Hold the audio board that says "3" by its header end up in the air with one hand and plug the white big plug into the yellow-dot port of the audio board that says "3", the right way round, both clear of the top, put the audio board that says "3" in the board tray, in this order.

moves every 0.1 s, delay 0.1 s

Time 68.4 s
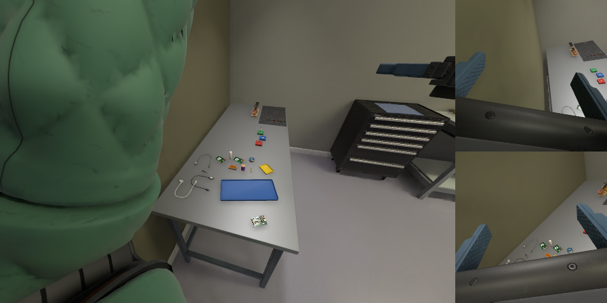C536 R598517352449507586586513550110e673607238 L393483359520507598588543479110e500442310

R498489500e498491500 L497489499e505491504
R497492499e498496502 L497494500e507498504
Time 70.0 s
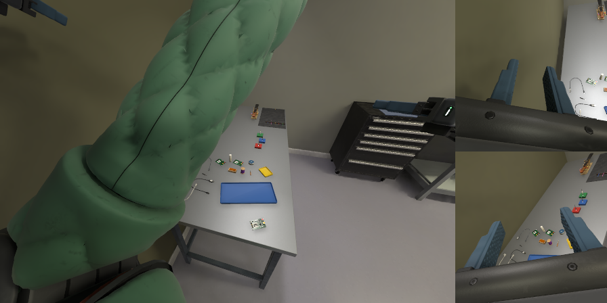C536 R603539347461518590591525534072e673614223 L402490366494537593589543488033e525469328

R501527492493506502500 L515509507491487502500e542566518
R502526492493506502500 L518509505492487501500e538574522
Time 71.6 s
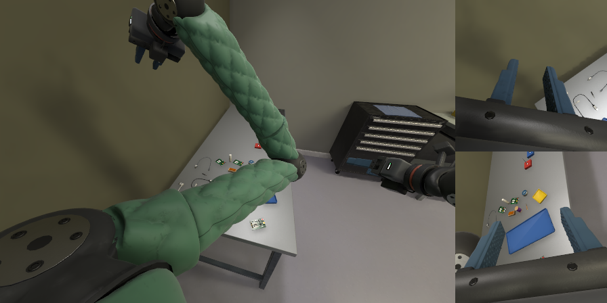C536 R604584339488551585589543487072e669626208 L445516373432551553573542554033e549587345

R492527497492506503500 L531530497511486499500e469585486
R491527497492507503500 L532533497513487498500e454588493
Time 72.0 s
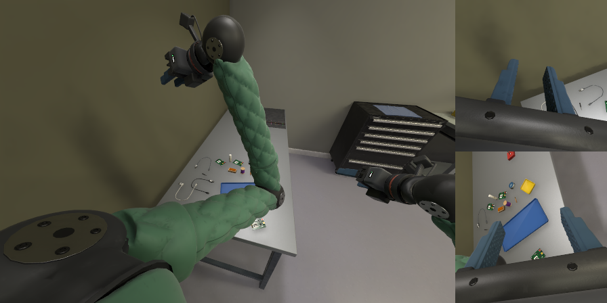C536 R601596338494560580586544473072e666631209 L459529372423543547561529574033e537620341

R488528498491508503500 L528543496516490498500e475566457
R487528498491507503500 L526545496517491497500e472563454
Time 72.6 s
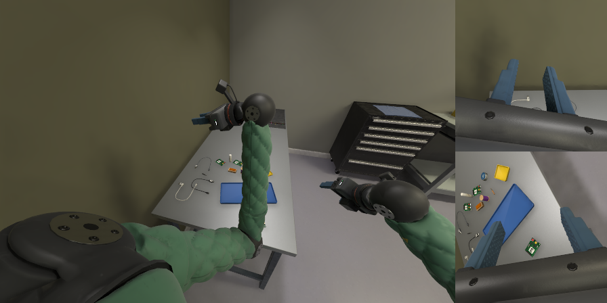C536 R594615338502574567576542451072e659640218 L475559370416530545547497588033e518660316

R482526502492507503500 L507552502514498496500e446542467
R481526502491507503500 L502553503513500496500e450536464
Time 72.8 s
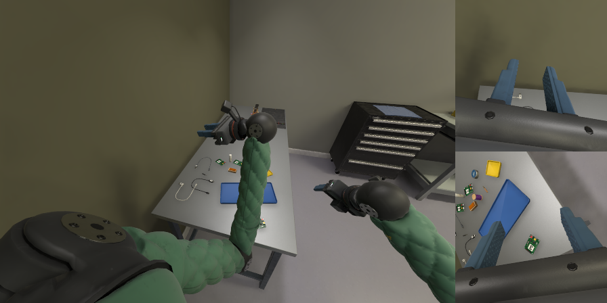C536 R590621338503578562573541445072e656643221 L478569370416527547545487588033e508670308

R480527502491507503500e492505517 L499555504511501496500e454532458
R479526502492507503500e504490517 L496554506509501495500e457526460
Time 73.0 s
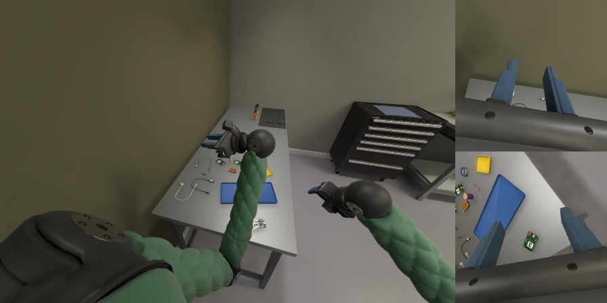C536 R587627339504582557569539438072e653646224 L479581371416524549545478587033e497678300

R479526502492508503500e509481520 L493553508508502495500e464520457
R478526503491508503500e508481523 L489554510506502495500e472516453
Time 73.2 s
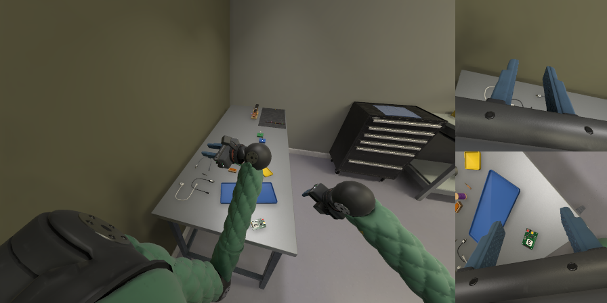C536 R583633339506585552564537433072e653645228 L478593372418524551544471585033e487684291

R477525503491507503500e501488524 L485553511504503494500e473513458
R476524504492506503500e499490524 L483551512503503494500e480509460
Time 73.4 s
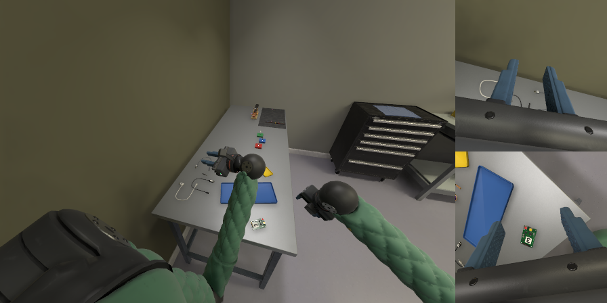C536 R578638340507589546559533427072e655641233 L476604375419524554545466583033e480688281

R476524504492506503500e501486525 L480550514501503494500e483507465
R477523504492507503500e499487526 L478550515499503494500e481505473
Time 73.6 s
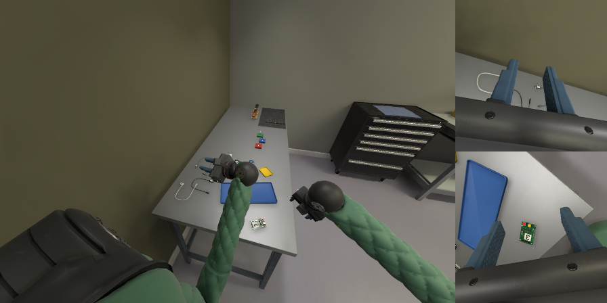C536 R573644341507591540555530422072e655639238 L473615378421527556545462581033e475690272

R476523504492507503500e496490526 L477548517498503494500e478504482
R475523505493506503500e492494525 L475547518496502493500e481503488
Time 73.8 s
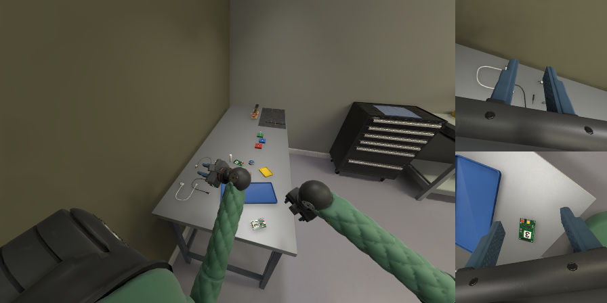C536 R569649342507594535550527418072e655636243 L468626381424530557545461581033e471691265

R475522505493506503500e488500523 L473547520495502493500e483502493
R475522505493506503500e489497524 L473544521494502494500e487501498
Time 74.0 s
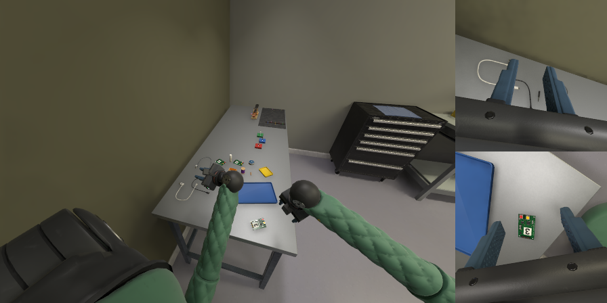C536 R564654343507595529546523414072e653635249 L463636385426536557544462581033e466692261

R475522505493506502500e487498524 L472542522492501494500e490501504
R475522506493506502500e482506521 L471542523491500494500e493500510
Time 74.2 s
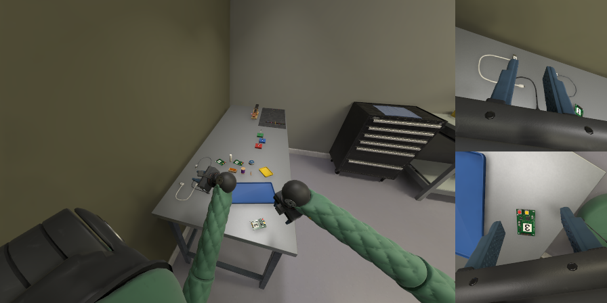C536 R559659345506597524541520411072e651635253 L458646390428541556544464582033e463693260

R474522505493506503500 L471540524490500494500e495501515
R474521505493506503500e480510518 L470539526489499494500e496500522
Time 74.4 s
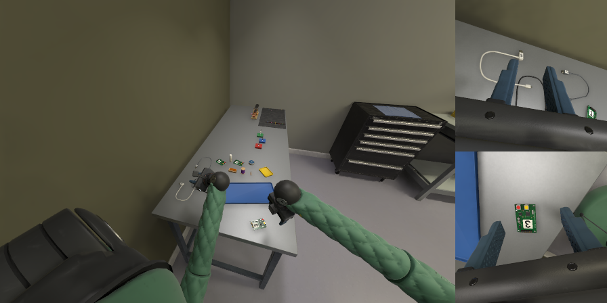C536 R554664346505598519537515408072e648635258 L452655395430548553542468585033e461693261

R475521505493505502500e486498522 L470536527488499494500e498499528
R475520506494505502500e485499521 L471535528487498494500e499498534
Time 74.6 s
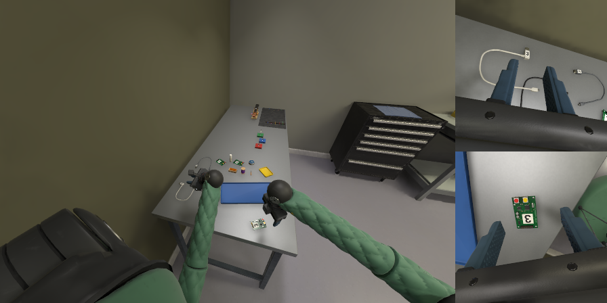C536 R549669347504599513533511406072e643638261 L445663401431555548540473588033e460693265

R475521505494506503500e479509516 L471534530486497495500e500496540
R475520505494506503500 L472530532485496496500e500494546
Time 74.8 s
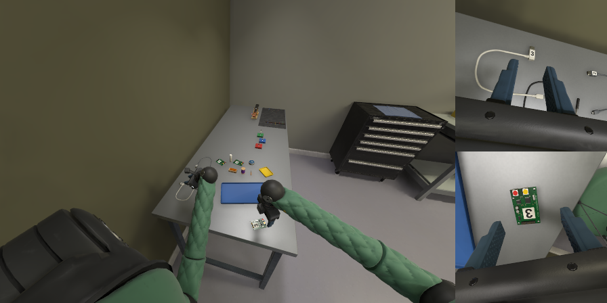C536 R544674348503600509529507405072e640637266 L439671407433562541537480591033e459692270

R476520504494505502500 L474527531485495497500e500492549
R481516503496504501500 L479520525487496498500e503492543
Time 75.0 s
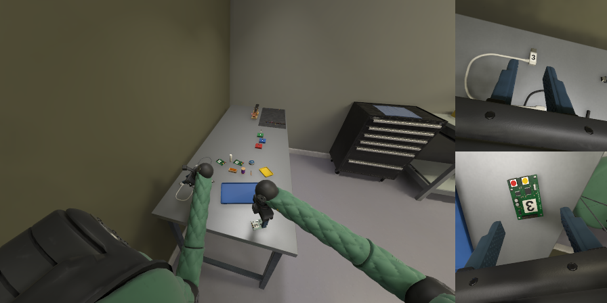C537 R538679350501600504525503403072e635641268 L433678414433568531534490594033e459692279

R488510502498503501500 L488512516491497498500e512493531
R495503500499501501500 L495503507e513495518
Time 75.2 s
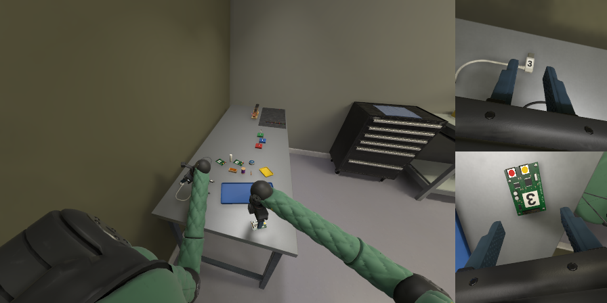C537 R535682350501600501522500402072e631643269 L429682419434571523531498595033e459690287

R499500498
L500497498500500500500
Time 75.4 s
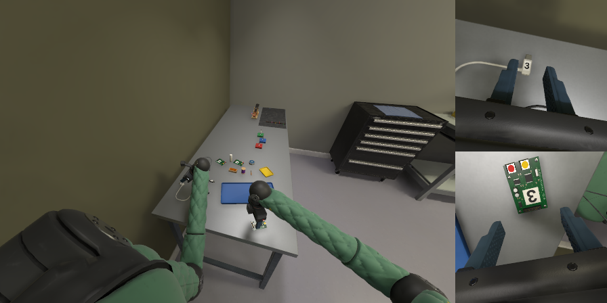C537 R534683350500600500522500402072e630644270 L429683420434572521530500595033e462689290

hold
hold
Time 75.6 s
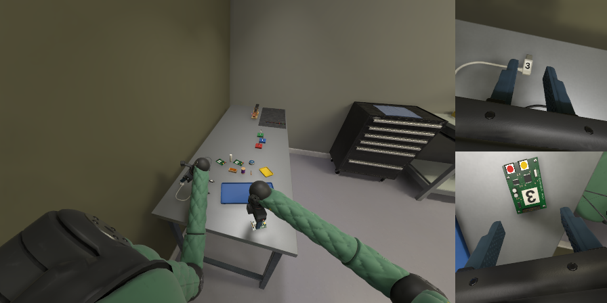C537 R534683350500600500522500402072e629644270 L428683420434572521530500595033e462689291

hold
R501498499 L501498499
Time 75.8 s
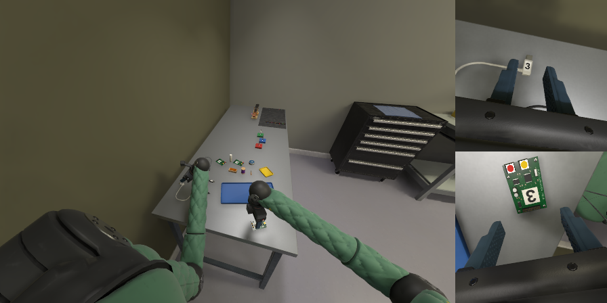C537 R534683350500600500522500402072e629644270 L428683420434572521530500595033e462689291

R501497498 L501497498
hold
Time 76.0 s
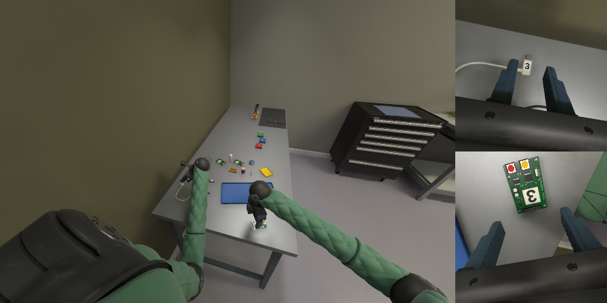C537 R534682350500600500522500402072e629644270 L429683420434572521530500595033e462689291

hold
hold
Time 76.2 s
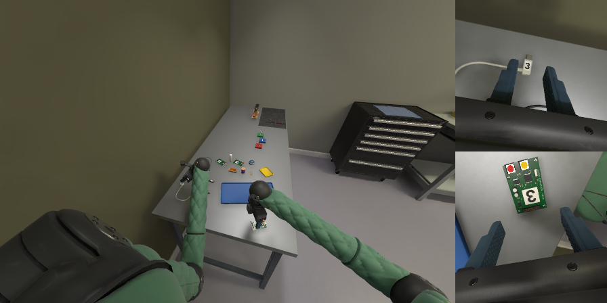C537 R534682350500600500522500402072e629644270 L429683420434572521530500595033e462689291

R500506499 L497504500
R499514499 L493510501
R499521499 L490517501
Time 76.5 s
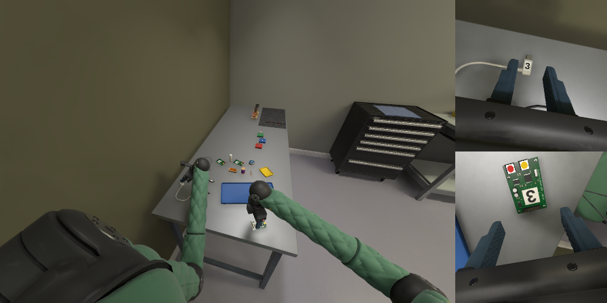C537 R534683350500600500522500402072e629644270 L428684420434572521530500595033e462689291

R499524499 L489520501e492501498
R499522499 L491518501
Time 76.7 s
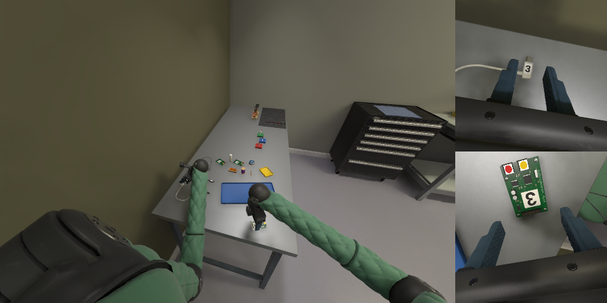C537 R534688350500600500522500402072e628646269 L426687421434572521530500595033e461689290

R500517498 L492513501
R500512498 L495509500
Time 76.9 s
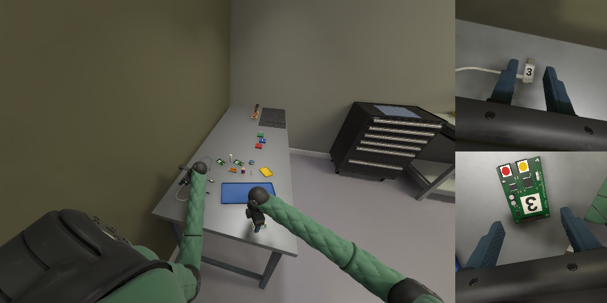C537 R533693350501600500522500402072e628647268 L424692421434572521530500595033e459689289

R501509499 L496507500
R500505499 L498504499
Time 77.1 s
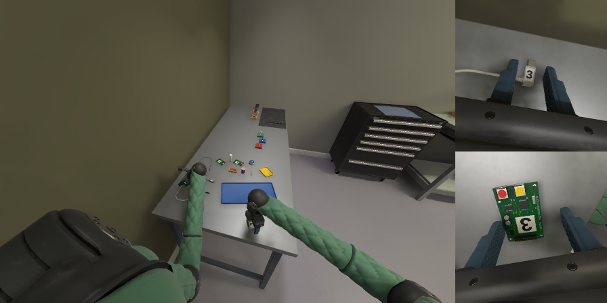C537 R534696350500600500522500402072e628648267 L423694422434572521530500595033e459690289

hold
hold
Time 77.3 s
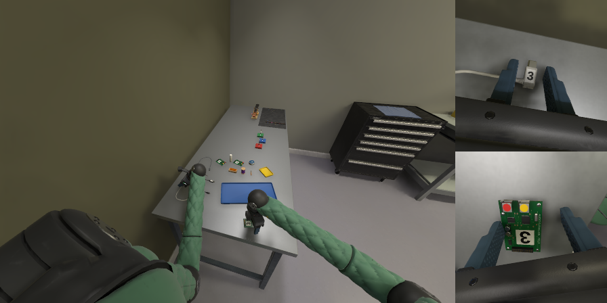C536 R533696351500600501522501402072e627648267 L422696422434572521530500595033e459690289

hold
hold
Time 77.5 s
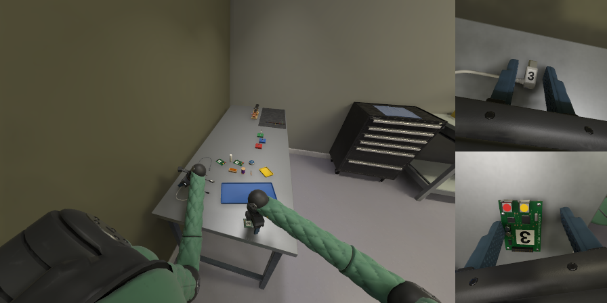C536 R533696351500600501522501402072e628648267 L422696422434572521530500595033e459690289

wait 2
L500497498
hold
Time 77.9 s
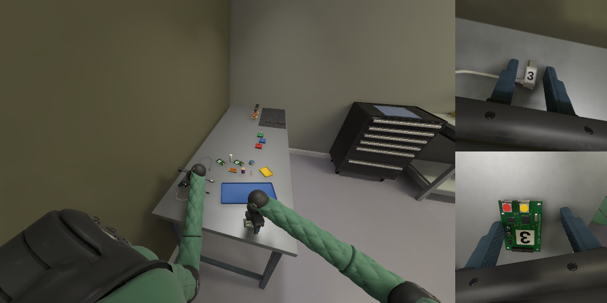C536 R533696351500600501522501402072e628648267 L422696422434572521530500595033e459690289

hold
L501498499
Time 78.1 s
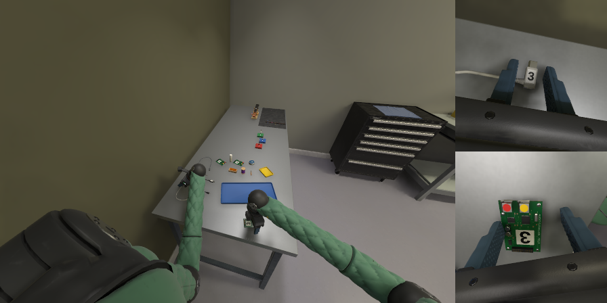C536 R533696351500600501522501402072e628648267 L422695422434572521530500595033e459690289

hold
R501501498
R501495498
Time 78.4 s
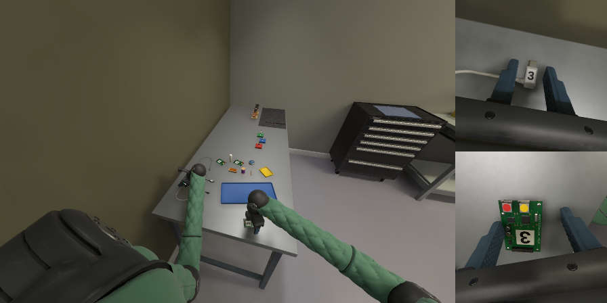C536 R533696351500600501522501402072e628648267 L422695422434572521530500595033e459690289

R499487499
R496478500499502500500
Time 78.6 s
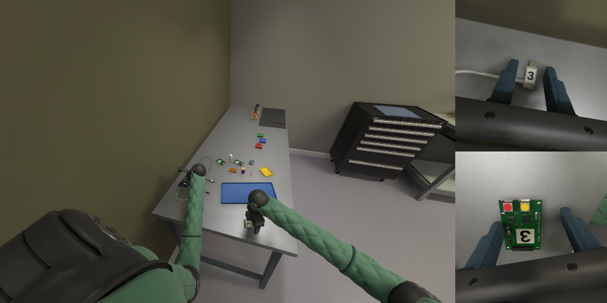C537 R534695350500600501522501402072e628648267 L422695422434572521530500595033e459690289

R490478501500506500500
R482487503500512500500 L500498499
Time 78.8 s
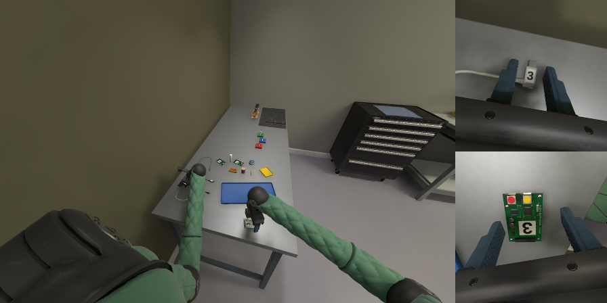C537 R532691351500600500520500402072e627647268 L422695422434572521530500595033e459690288

R478497505500514500500
R481506505500512500500
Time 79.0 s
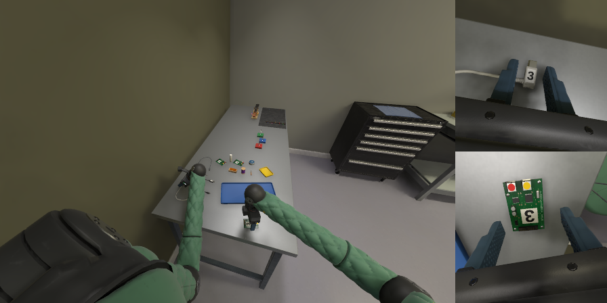C537 R528689352500600500510500401072e624648270 L422695422434572521530500595033e459690289

R487511503500509500500
R495513500 L501498499
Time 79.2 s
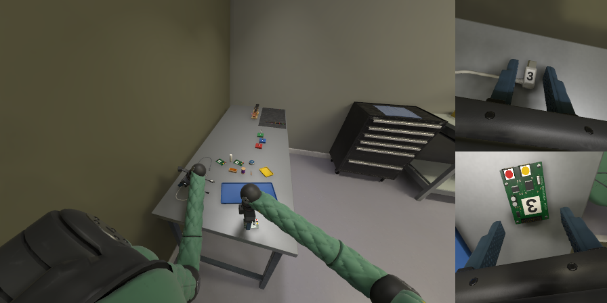C537 R524691353500600500502500400072e620651271 L422695422434572521530500595033e459690289

R499513499
R501513499
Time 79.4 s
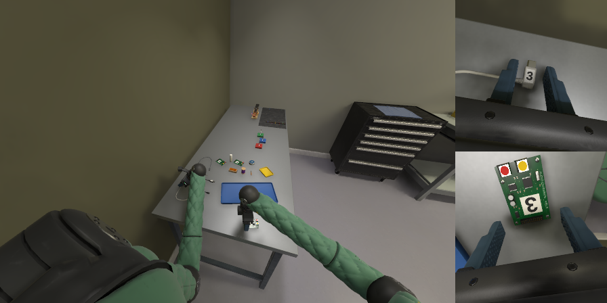C537 R524694353500600500500500400072e618652271 L422695422434572521530500595033e459690288

R500509498
R500504498
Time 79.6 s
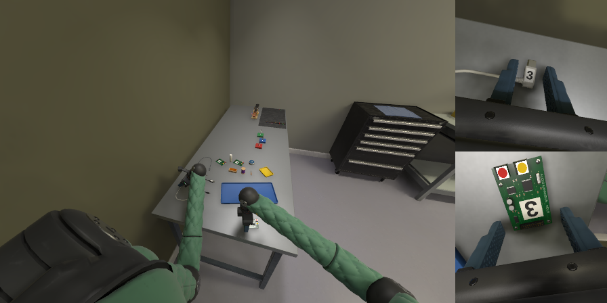C537 R524697353500600500500500400072e617653270 L422695422434572521530500595033e459690289

R500500499
hold
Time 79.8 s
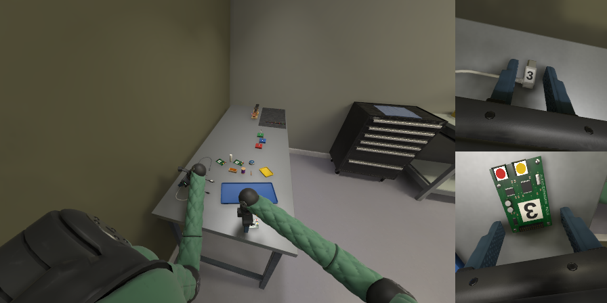C537 R524698353500600500500500400072e617654270 L422695422434572521530500595033e459690289

hold
L501498499
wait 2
R500498498
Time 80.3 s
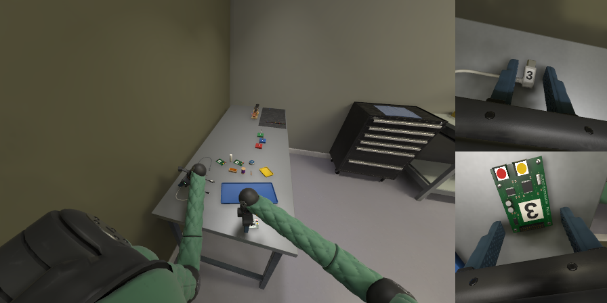C537 R524697353500600500500500400072e617653270 L422695422434572521530500595033e459690289

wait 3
R501499499500500500460 L501498499500501501467
R501499499500500500460
